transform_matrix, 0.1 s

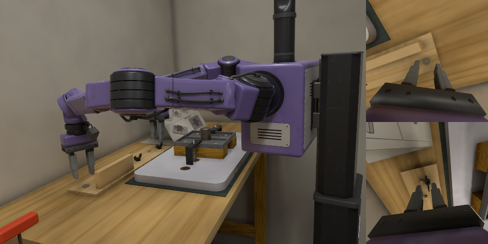R 576 -25 65, 0 1 -100, -99 -11 0, 24. L 545 392 56, -1 0 -100, 37 93 0, 38. Base. Camera -186 945 363, 54 -82 -20, -84 -54 -6
right matrix: 0.107 -0.994 0.003 0.576 -0.994 -0.107 0.006 -0.025 -0.006 -0.003 -1.000 0.065; gripper: 0.024
left matrix: -0.929 0.370 -0.005 0.545 0.370 0.929 -0.001 0.392 0.005 -0.003 -1.000 0.056; gripper: 0.038
base: 0.000 0.000 0.000

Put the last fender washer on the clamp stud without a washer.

left matrix: -0.929 0.370 -0.002 0.544 0.370 0.929 0.001 0.392 0.002 0.000 -1.000 0.053
